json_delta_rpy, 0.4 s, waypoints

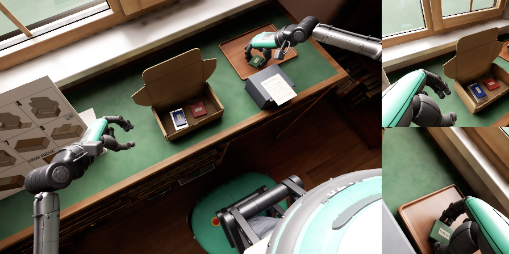R 557 -266 800, 0 0 -100, 90 44 0, 37, tips 15 17 124, 24 69 126, 6 70 126, -10 40 66, -21 39 59. L 428 265 945, -9 -52 -85, -99 17 0, 33, tips 15 -22 124, 24 -71 125, 6 -71 125, -10 -40 66, -21 -40 59. Base. Camera 176 174 1476, 34 -12 -93, -45 -89 -5

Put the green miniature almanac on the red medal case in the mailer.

{"right": {"position": {"x": -1.4, "y": -0.4, "z": 14.3}, "rotation": {"roll": -0.2, "pitch": 0.4, "yaw": 0.1}, "grip": 0.21, "thumb": {"thumb_x": 2.0, "thumb_y": 20.0, "thumb_z": -3.0}, "index": {"index_x": -1.1, "index_y": -8.5, "index_z": -2.6}, "middle": {"middle_x": 0.0, "middle_y": -6.5, "middle_z": -3.6}, "ring": {"ring_x": 0.0, "ring_y": 0.5, "ring_z": -4.8}, "little": {"little_x": 0.0, "little_y": 0.0, "little_z": -3.5}}, "left": {"position": {"x": 0.2, "y": -0.2, "z": 0.0}, "thumb": {"thumb_x": -0.1, "thumb_y": -0.1, "thumb_z": 0.0}, "index": {"index_x": 0.2, "index_y": -0.3, "index_z": -0.1}, "middle": {"middle_x": -0.1, "middle_y": 0.2, "middle_z": -0.2}, "ring": {"ring_x": -0.1, "ring_y": -0.2, "ring_z": 0.0}, "little": {"little_x": 0.2, "little_y": -0.2, "little_z": -0.4}}, "base": {"forward": 0.0, "left": -0.1, "turn_left": 0.0}}
